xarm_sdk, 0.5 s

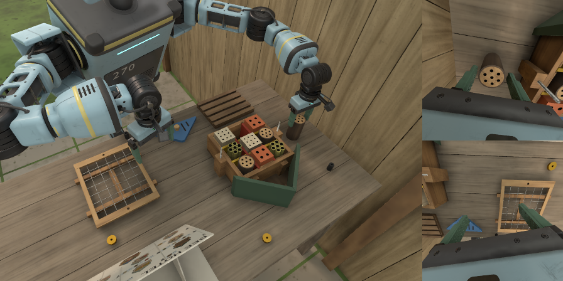R 437 -182 1000, 0 0 -100, 0 -100 0, 110. L 650 322 896, 0 0 -100, -33 -94 0, 65. Base. Camera 891 -446 1651, -42 47 -77, 73 68 2
right.set_servo_cartesian([437.3, -182.5, 999.7, -180.0, 0.2, 0.0])
right.set_gripper_position(850)
left.set_servo_cartesian([650.3, 322.4, 895.9, -180.0, 0.1, -19.1])
left.set_gripper_position(503)
base.move(0.0, 0.0, 0.0)

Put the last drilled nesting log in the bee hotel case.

right.set_servo_cartesian([436.9, -182.6, 999.9, -180.0, 0.2, 0.0])
left.set_servo_cartesian([647.9, 321.3, 918.5, -179.9, 0.1, -20.9])
left.set_gripper_position(345)
base.move(0.1, 0.1, 0.0)
